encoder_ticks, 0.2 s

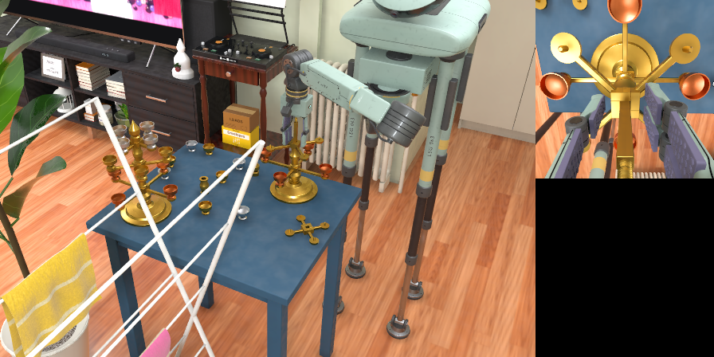R joints -27 112 60 132 54 95 -114, 418 -217 193, 0 0 -100, 1 -100 0, 42. Torso joints 616. Base. Camera 1770 405 1044, -73 -39 -56, -47 88 0
1739,3321,2730,3555,2660,3131,756,42,616,0,0,2048

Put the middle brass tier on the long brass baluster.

1740,3323,2726,3550,2656,3135,758,42,616,0,0,2048
